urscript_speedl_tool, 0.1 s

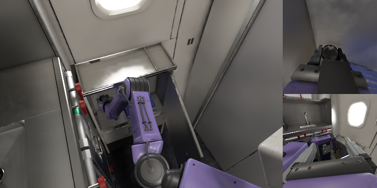R 398 400 293, -97 7 24, 22 -15 96, 94. L -233 1003 645, -41 55 73, 87 0 49, 50. Camera 1131, 0 83 56, 100 0 0

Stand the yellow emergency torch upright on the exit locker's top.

speedl(in_tool([0.000, 0.000, 0.000, 0.00, 0.00, 0.00]), a=5) # right
rq_move(0) # right
speedl(in_tool([-0.033, -0.004, -0.088, 0.00, 0.00, 0.00]), a=5) # left
rq_move(147) # left
